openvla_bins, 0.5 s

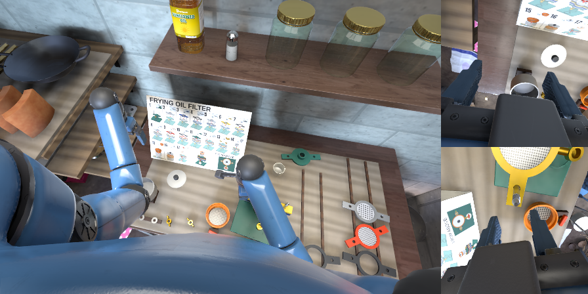R 85 161 779, 1 46 89, 2 89 -46, 46. L -354 -34 829, 0 49 87, 98 17 -9, 94. Base. Camera 1734, 0 -49 -87

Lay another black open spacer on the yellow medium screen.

164 127 102 135 96 60 125 128 128 128 128 128 128 255 128 128 128
